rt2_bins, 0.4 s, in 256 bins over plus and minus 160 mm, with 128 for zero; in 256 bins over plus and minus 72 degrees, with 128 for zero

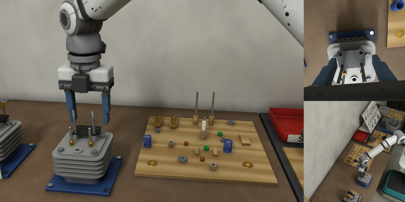R 468 506 137, 0 0 -100, 0 -100 0, 67. Base. Camera -137 285 450, 91 12 -40, 13 -99 0

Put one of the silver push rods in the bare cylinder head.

0 180 75 146 128 128 128 188 128 128 128
